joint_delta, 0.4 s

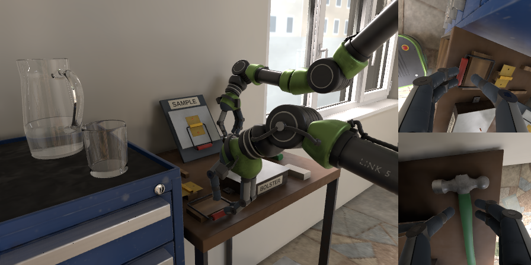R joints 21 37 58 40 -94 94, 668 -368 52, 0 0 -100, -36 -93 0, 36, tips 0 -27 145, 12 26 147, -12 26 146. L joints -19 -21 124 -13 -44 -166, 452 117 48, 34 -5 -94, 93 -15 34, 21, tips 0 20 146, 12 -19 147, -12 -18 147. Torso joints 638. Base. Camera 206 616 360, 50 -82 -28, -85 -52 -2

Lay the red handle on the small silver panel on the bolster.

R500500500500500500501t500500500i500500500m500500500 L501496470499534503501t500500500i500500500m500500500
